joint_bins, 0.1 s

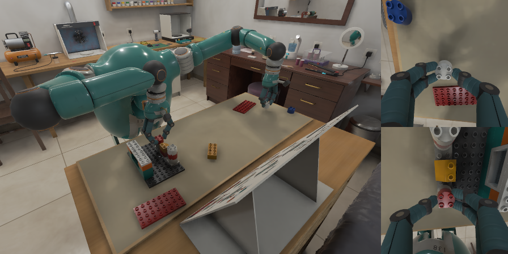R joints 119 56 -69 127 -77 94 9, 368 -80 912, 0 -5 -100, -3 -100 5, 21, tips 0 -19 144, 12 20 146, -12 19 145. L joints 105 108 -78 106 -77 86 -65, 445 460 904, 1 3 -100, 5 -100 -3, 22, tips 0 21 145, 12 -20 146, -12 -18 146. Torso joints 372. Base. Camera 886 -332 1334, -66 50 -56, 62 79 -2

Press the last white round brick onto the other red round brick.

129 128 128 127 129 128 128 13 128 123 131 128 132 130 128 132 130 130 128 130 129 129 131 130 15 128 128 128 128 128 128 128 128 128 128 128 128 128
